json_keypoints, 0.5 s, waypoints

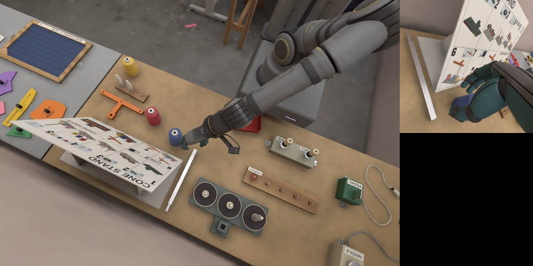R 437 -168 134, 0 1 -100, 51 -86 -1, 36, tips 13 15 104, 18 64 105, 3 63 105. Base. Camera 620 -101 761, -35 -10 -93, -40 91 5
{"arm": {"points": [437.2, -168.5, 254.0, 422.6, -143.9, 134.1, 451.2, -191.6, 133.8], "thumb": [12.7, 15.3, 104.5], "index": [18.0, 63.6, 105.3], "middle": [3.2, 63.5, 105.0]}, "base": [0.0, 0.0, 0.000]}

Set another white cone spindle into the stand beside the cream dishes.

{"arm": {"points": [356.2, -365.7, 246.4, 334.1, -347.6, 126.5, 378.6, -383.0, 126.4], "thumb": [12.2, 15.3, 104.8], "index": [17.9, 64.1, 105.4], "middle": [3.2, 63.6, 104.9]}}
